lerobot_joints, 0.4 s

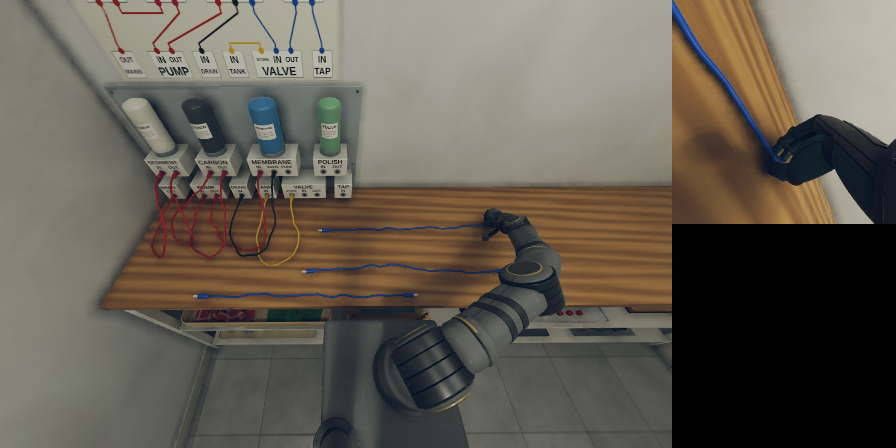R joints 65 81 42 49 -11 14 -71, 564 -454 837, 20 -38 -91, 98 3 20, 10, tips 11 27 105, 20 50 106, 5 50 105. Torso joints 573. Base. Head 0 52. Camera 15 157 1538, 61 0 -79, 0 -100 0
{"j1.pos": 65.4, "j2.pos": 81.2, "j3.pos": 42.3, "j4.pos": 48.6, "j5.pos": -11.0, "j6.pos": 13.7, "j7.pos": -70.6, "grip.pos": 12, "thumb_x.pos": 11.2, "thumb_y.pos": 27.3, "thumb_z.pos": 104.6, "index_x.pos": 20.5, "index_y.pos": 50.2, "index_z.pos": 105.7, "middle_x.pos": 5.1, "middle_y.pos": 49.7, "middle_z.pos": 105.1, "t1.pos": 572.9, "forward.pos": 0.0, "left.pos": 0.0, "turn_left.pos": 0.0, "pan.pos": 0.0, "tilt.pos": 52.1}

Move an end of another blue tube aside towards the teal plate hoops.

{"j1.pos": 66.7, "j2.pos": 76.4, "j3.pos": 41.2, "j4.pos": 54.0, "j5.pos": -10.2, "j6.pos": 13.2, "j7.pos": -68.2, "grip.pos": 20, "thumb_x.pos": 10.9, "thumb_y.pos": 24.0, "thumb_z.pos": 104.7, "index_x.pos": 20.6, "index_y.pos": 54.4, "index_z.pos": 105.8, "middle_x.pos": 5.1, "middle_y.pos": 53.0, "middle_z.pos": 105.3, "t1.pos": 573.0, "forward.pos": 0.0, "left.pos": 0.1, "turn_left.pos": 0.0, "pan.pos": -0.1, "tilt.pos": 52.1}
